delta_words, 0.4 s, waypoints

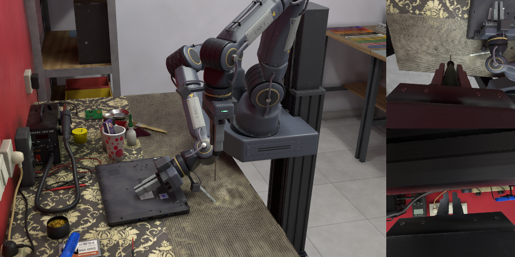R -149 705 1139, -86 44 -26, 30 0 -96, 8. L 61 494 1021, 0 100 0, -24 0 97, 26. Base. Camera 747, 0 41 91, 100 -1 0

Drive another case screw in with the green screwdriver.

R right 3 up 32 away 2 tipaway 4 tipright 14 open 1 L up 1 away 1 close 26 B500500500
